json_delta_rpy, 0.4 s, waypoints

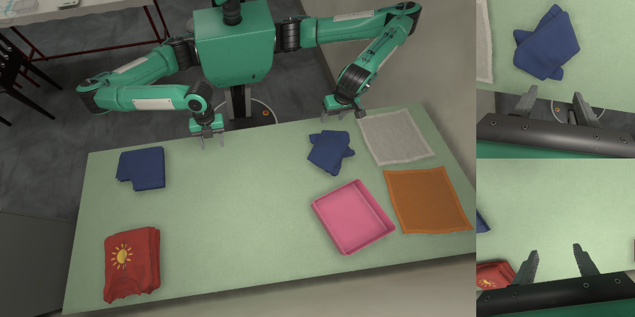R 529 -151 255, 26 0 -97, 0 100 0, 59. L 473 326 218, 1 0 -100, 0 -100 0, 60. Base. Camera 911 -63 947, -41 0 -91, 14 99 -6

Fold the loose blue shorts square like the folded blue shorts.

{"right": {"position": {"x": 7.6, "y": 3.7, "z": -4.0}, "rotation": {"roll": -0.1, "pitch": 0.4, "yaw": 0.0}}, "left": {"position": {"x": 7.4, "y": 3.3, "z": -5.2}, "rotation": {"roll": -0.1, "pitch": 0.4, "yaw": 0.0}}, "base": {"forward": -4.6, "left": -2.5, "turn_left": 0.0}}
